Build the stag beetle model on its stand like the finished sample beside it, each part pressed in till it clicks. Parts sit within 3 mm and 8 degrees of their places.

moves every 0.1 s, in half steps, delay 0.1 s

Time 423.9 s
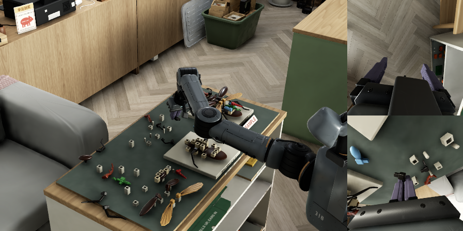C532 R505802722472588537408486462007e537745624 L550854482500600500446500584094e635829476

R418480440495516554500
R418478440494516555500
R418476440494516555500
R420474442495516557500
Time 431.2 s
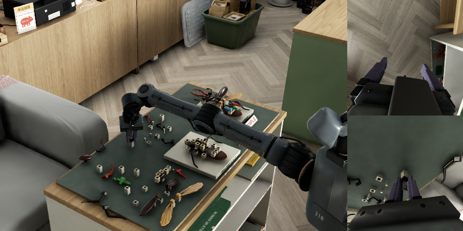C532 R464806683496597524402501481018e540743628 L550854482500600500446500584094e635829476

R500472500
R500482500
hold
hold
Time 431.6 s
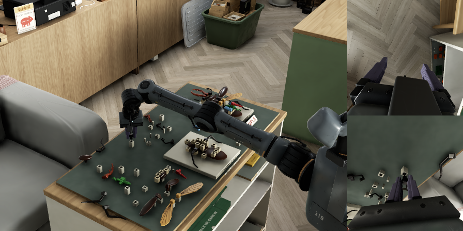C532 R464802683496597524402501481018e540742629 L550854482500600500446500584094e635829476

R531490497500516500500
R564480492500532500500e498460482
R582478490499540499500e484452451
R596480487500548497500e466450406
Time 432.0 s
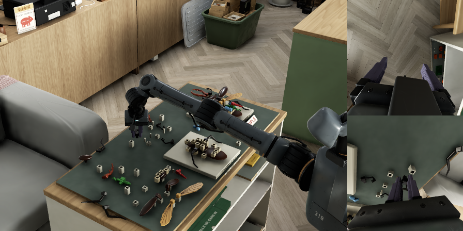C532 R475799682501597525400501500018e539734623 L550854483500600500446500584094e635829476

R602474484501552499500e466454394
R606472483500556500500e484450407
R613476487500558500500e503436425
R619476487501560499500e513434440
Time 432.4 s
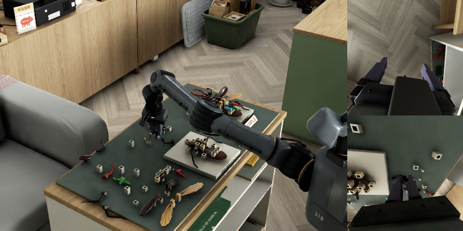C532 R498793679510597523409500540018e535723602 L550854482500600500446500584094e635829476

R623478483500560497500e515446453
R621478481500560497500
R621476481500562497500
R620474483500562497500
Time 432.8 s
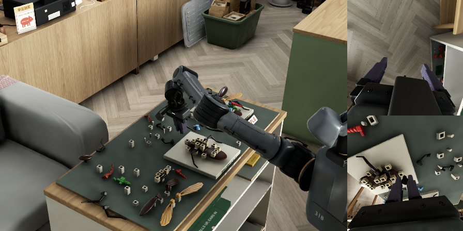C532 R524788676519597516436500577018e538713593 L550854482500600500446500584094e635829476

R620476483500562497500
R611484483500558500500
R599492484500552500500
R566516489500534497500
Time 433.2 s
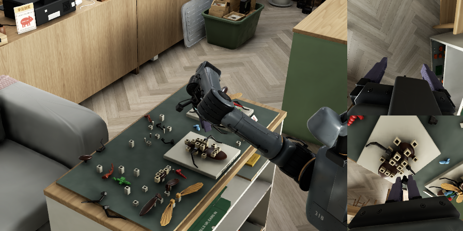C532 R548784672524597507474500597018e541707592 L550854482500600500446500584094e635829476

R531544494500516497500
R511560497
R503564500500502500500
R501544501
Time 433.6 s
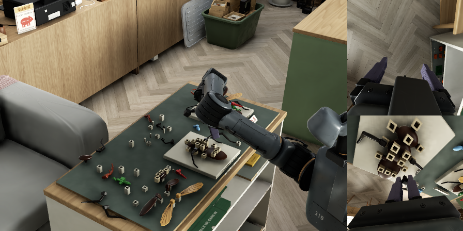C532 R552796671526597505482500598018e538713593 L550854482500600500446500584094e635829476

R500516500
hold
hold
R500506500500496500500
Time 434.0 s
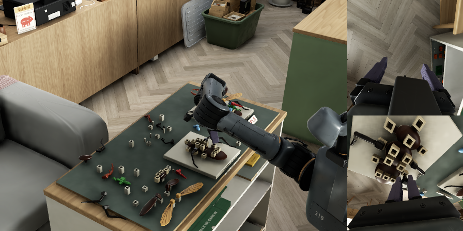C532 R552798671525597505482500598018e537714593 L550854482500600500446500584094e635829476

R500512503500494500500
R501514501
R500512500
R500512500
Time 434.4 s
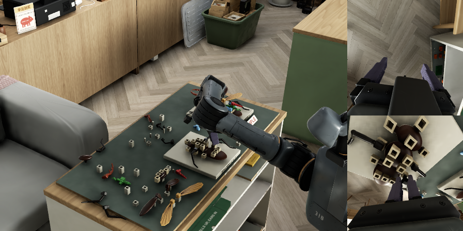C532 R552801672525597506479500598018e536716593 L550854482500600500446500584094e635829476

R500516500
R501526501
R503532500
R503534500
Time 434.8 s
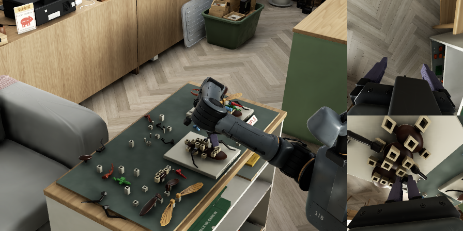C532 R552803672526596505479500598018e536717594 L550853482500600500446500584094e635829476

R503532500
R501518499
R500504500e504494499
R500500500
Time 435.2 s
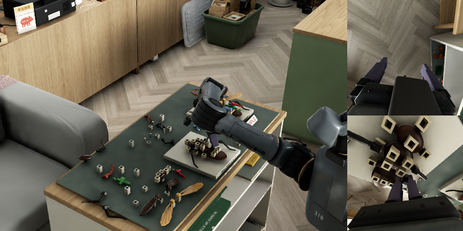C532 R552803672526596505479500598018e536717594 L550854482500600500446500584094e635829476

R499498499500500500500
hold
R500498500
hold
hold
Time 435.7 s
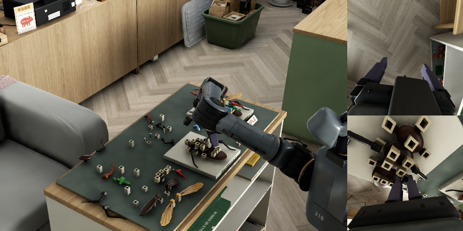C532 R552802672526596505479500598018e536716594 L550854482500600500446500584094e635829476

R500498500
R500496500
hold
hold
hold
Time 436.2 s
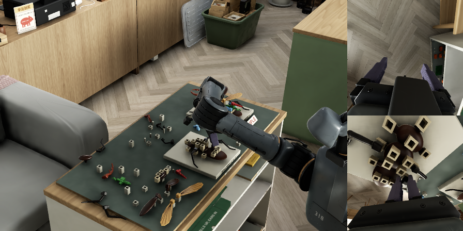C532 R552802672526596505479500598018e537716594 L550854482500600500446500584094e635829476

R500486500
R499476501
R499482501
hold
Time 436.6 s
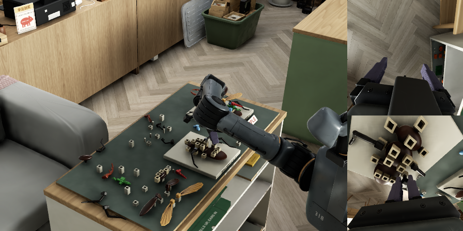C532 R552798672526596505479500598018e537714593 L550854482500600500446500584094e635829476

hold
hold
R500506500
R501512499499500499500
R501514499
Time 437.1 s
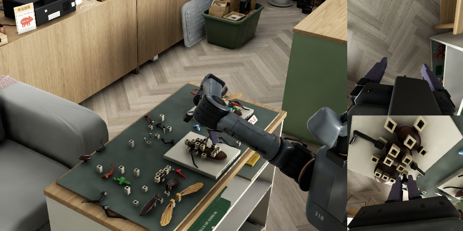C532 R552799672526596505479500598018e537715594 L550854482500600500446500584094e635829476

R500514500499500499500
R500512500
R500512500
hold
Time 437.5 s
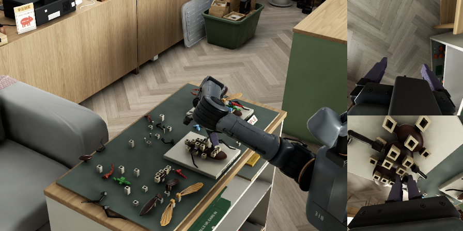C532 R552802672527596504479502598018e536716595 L550854482500600500446500584094e635829476

hold
hold
R500500500500500500510
R500500500500500500506
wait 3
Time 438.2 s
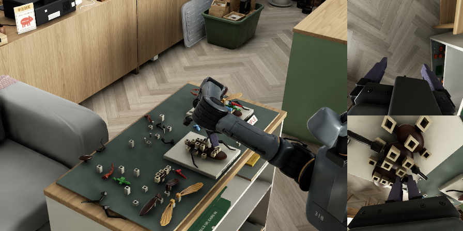C532 R552803672527596504479501598024e536716595 L550854482500600500446500584094e635829476

hold
R497492500
R493474499
R490470499
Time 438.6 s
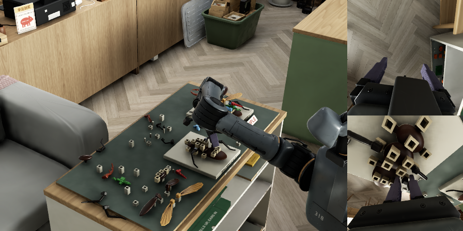C532 R552801672527596504479502598024e537715594 L550854482500600500446500584094e635829476

R496484499
R501492499501510504476
R503488497502526513500
R501486496502540521500
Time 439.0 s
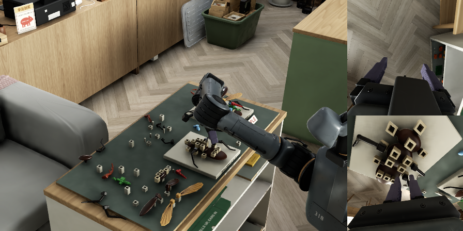C532 R551797671524597504485500599024e539711595 L550854482500600500446500584094e635829476

R501492496503548525500
R501500496503550525500
R501508496502548524500
R501512499502536518500
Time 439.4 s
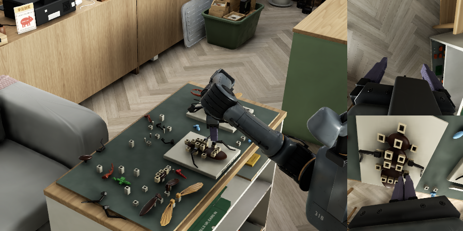C532 R551796670506600500521499598000e545703598 L550854482500600500446500584094e635829476

R501514499
R500518500500502503500
R500522500
R500526500
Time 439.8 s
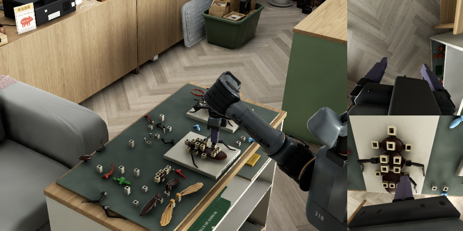C532 R552799670500600500532500595000e546703599 L550854482500600500446500584094e635829476

R501536499499500499500
R501542499497500500500
R501542499
R503502497500500500510
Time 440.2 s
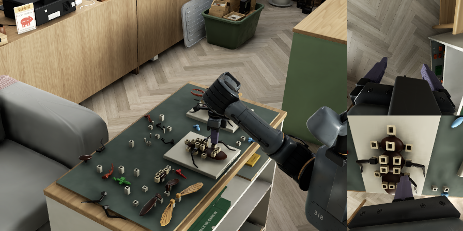C532 R552800670500600499532501595000e545704600 L550854483500600500446500584094e635829476

R503502497500500500505
hold
hold
hold
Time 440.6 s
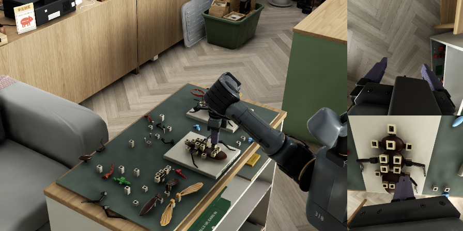C532 R552800670500600499532501595004e546704600 L550854482500600500446500584094e635829476

hold
R501496499
R501488499
R500480500
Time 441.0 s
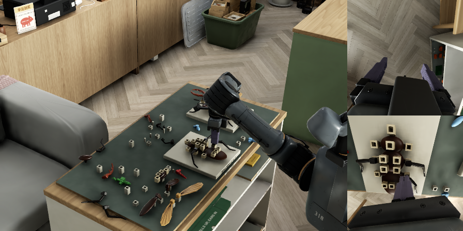C532 R552799670500600499532501595000e546703599 L550854482500600500446500584094e635829476

R500478500
R500486500
R500494500
hold
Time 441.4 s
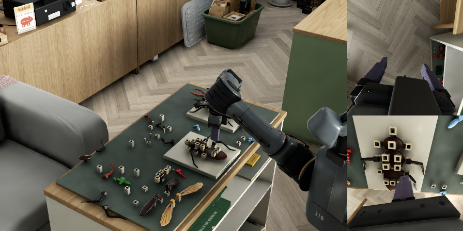C532 R552795670500600499532501595000e547702599 L550854482500600500446500584094e635829476

hold
R473484505506486503515
R442472508511470505500
R411484511516454507500
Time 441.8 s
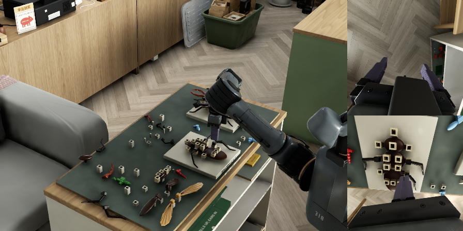C532 R548793670499600502525498597000e546702596 L551854482500600500446500584094e635829476

R391504514519442510500
R381514516523438511500
R380516517524436510500
R380514517527436507500
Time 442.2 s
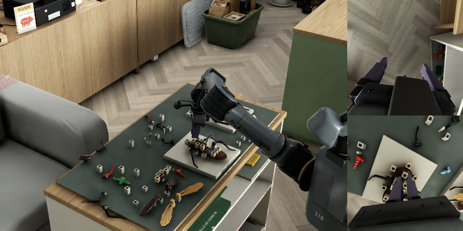C532 R524794674489598514482484597015e541708591 L550854482500600500446500584094e635829476

R379514519528438505500
R377512517530438504500e474540489
R380512517533438501500e474544489
R380512517535440498500e473552491
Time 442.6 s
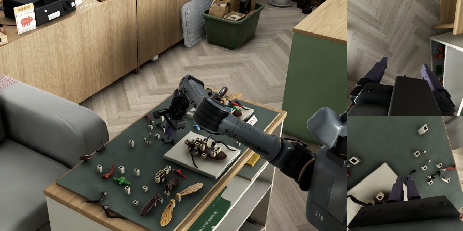C532 R498796677477593527441465573015e535718589 L550853482500600500446500584094e635829476

R380514517535442498500
R380512517538444498500
R380512517541444495500
R379510516542446491500
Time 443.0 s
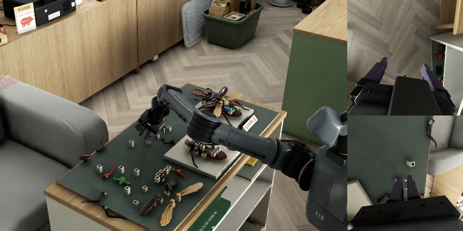C532 R471799681465585539417453529015e529731589 L550854482500600500446500584094e635829476

R380510517544448489500
R380510517545448488500
R386512517545452488500
R415526513535464492500
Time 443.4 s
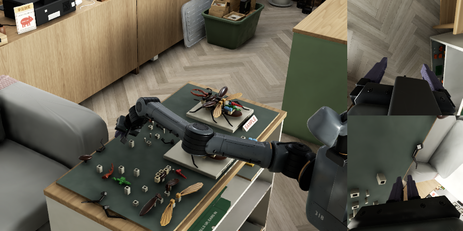C532 R445802684455575549411460479015e527747597 L550854482500600500446500584094e635829476

R448538508521478495500
R476526505510490498500
R494508503
hold
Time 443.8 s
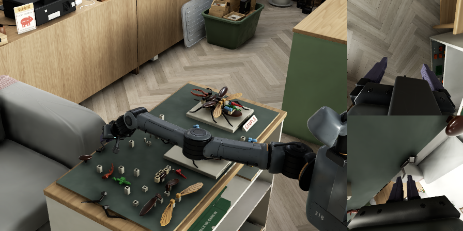C532 R435808685450569552414467461015e528753602 L550854482500600500446500584094e635829476

hold
R495508511500498503500
R488518519
R486522523
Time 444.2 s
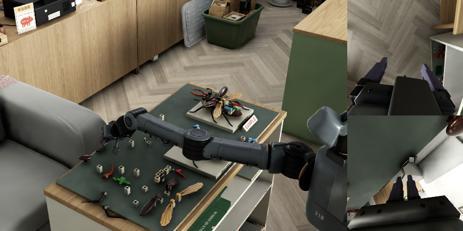C532 R434809686449568552415466461015e529755606 L550854482500600500446500584094e635829476

R485520519
R489516511e524516556
R493508507499500501500e516508535
Re507502515
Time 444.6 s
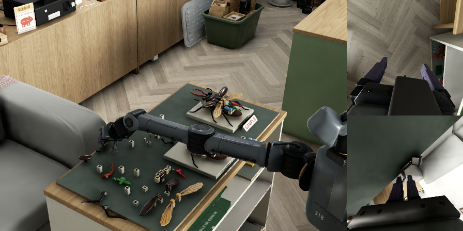C532 R431813690449568552415466461015e533758618 L550854482500600500446500584094e635829476

hold
hold
R500500500500500500485
hold
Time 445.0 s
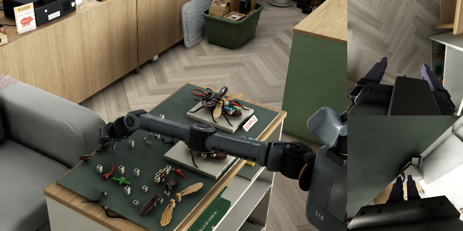C532 R431813690449568552415465461015e534758619 L550854482500600500446500584094e635829476

hold
hold
hold
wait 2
R500494500
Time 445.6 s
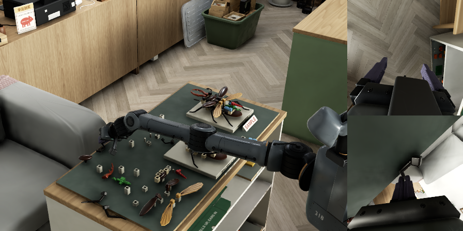C532 R431813690449568552415465461005e534758619 L550854482500600500446500584094e635829476

R500484500
R500476500
R499474499
R499482499
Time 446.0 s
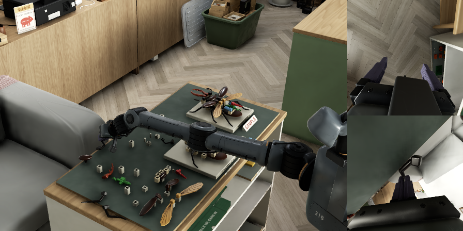C532 R431808690448569552415465461005e533755618 L550854482500600500446500584094e635829476

hold
hold
hold
R521484493489508503500
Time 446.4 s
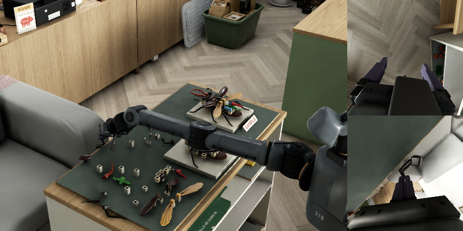C532 R431807690449568552415465461005e533755618 L550854482500600500446500584094e635829476

R544464481477516506500
R567462468466526509500e475450411
R591478460452536512500e487442421
R608488454445542514500e498426439
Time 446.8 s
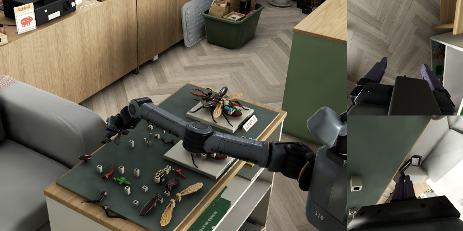C532 R445801684452577542413452488005e528744599 L550854482500600500446500584094e635829476

R614494452442544511500e509422456
R614492449442546508500e517422471
R612490447442548505500e522424483
R612492447445548502500e525430494
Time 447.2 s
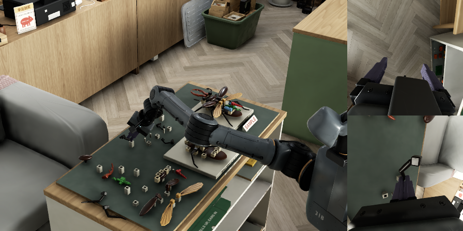C532 R469798673456587523422451538005e531727591 L550854482500600500446500584094e635829476

R615492450446550498500e528434502
R615490450446552495500e536428509
R614488449448552491500e547418520
R615488447449552487500e554418525
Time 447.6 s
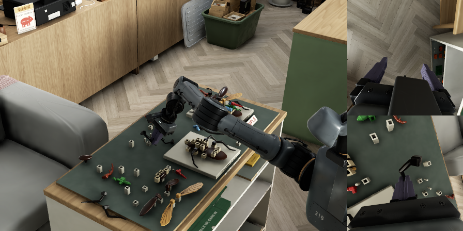C532 R494796662463593503445476580005e539711592 L550854482500600500446500584094e635829476

R615488447450552485500e564420529
R615488447452552481500e561432529
R615486447453552477500e556446526
R615486450456552474500e564446526
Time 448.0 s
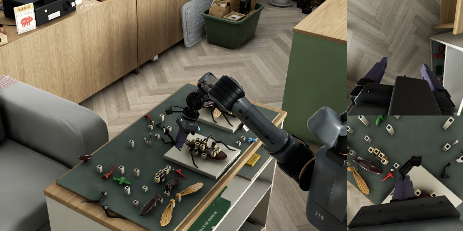C532 R519793651472594482481513597005e552696598 L550854482500600500446500584094e635829476

R615486450457552470500e561454526
R611488452458550468500e547468523
R603492455463546469500e534478522
R577512466473534476500e517494525
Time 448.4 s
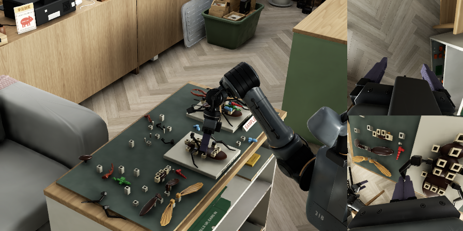C532 R543790641481591463523541588005e563688602 L550854482500600500446500584094e635829476

R544538481483518486500e495514526
R518556493493508493500e478526529
R506564497e474530527
R501548499
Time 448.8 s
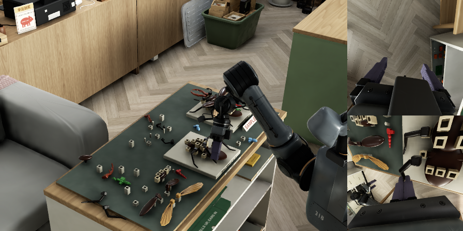C532 R549801638484589457533546582005e560692608 L550854482500600500446500584094e635829476

R500522500
hold
hold
R500500500
R500504500499498501500
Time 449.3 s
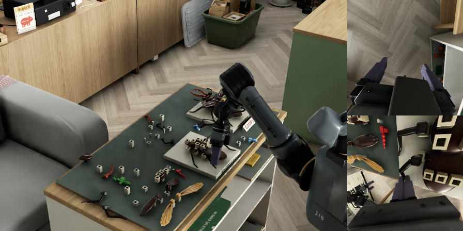C532 R549804638484589458533545583005e559693609 L550854482500600500446500584094e635829476

R500510500497498503500
R500512500499498501500
R500512500
R500512500
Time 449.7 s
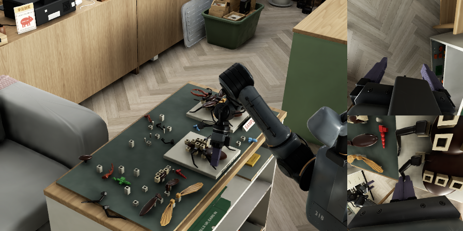C532 R549806638483588456532547583005e558695611 L550854482500600500446500584094e635829476

R500512500
hold
hold
hold
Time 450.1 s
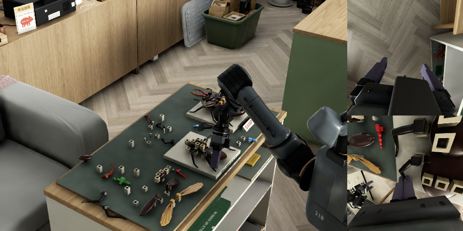C532 R549808638483589457532547583005e557696612 L550854482500600500446500584094e635829476

R500500500500500500510
hold
hold
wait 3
R501492504
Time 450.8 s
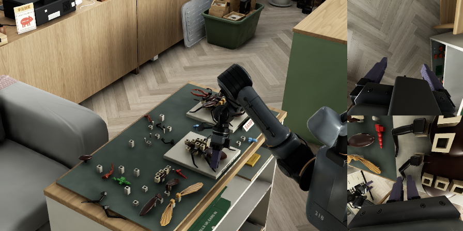C532 R549808638483589457532547583015e557696612 L550854482500600500446500584094e635829476

R503476511
R504474513
hold
R494484509507500498486
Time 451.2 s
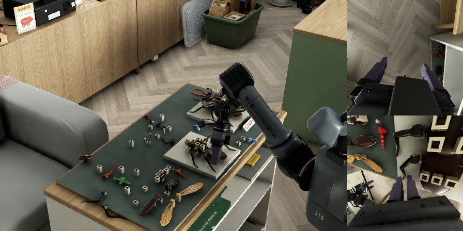C532 R550804640483589457532546583015e559694612 L550854482500600500446500584094e635829476

R485464521520498494500
R478452537531496488500
R471454547541496484500
R468462550544496484500
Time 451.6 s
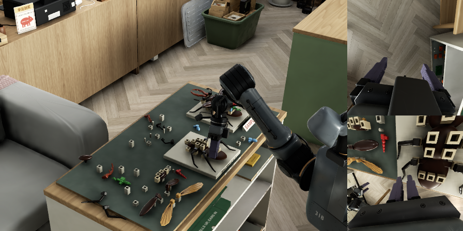C532 R547797645488594469532533589009e558692602 L550854482500600500446500584094e635829476

R471474544542496485500
R479496533531498488500
R489528517515498496500
R499540507
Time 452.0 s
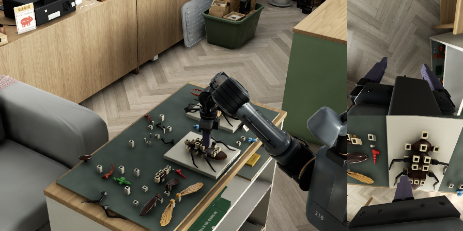C532 R541793655500600499532501595000e549697585 L550854482500600500446500584094e635829476

R501530501
R500520500501500499500
R500522500
R500526500
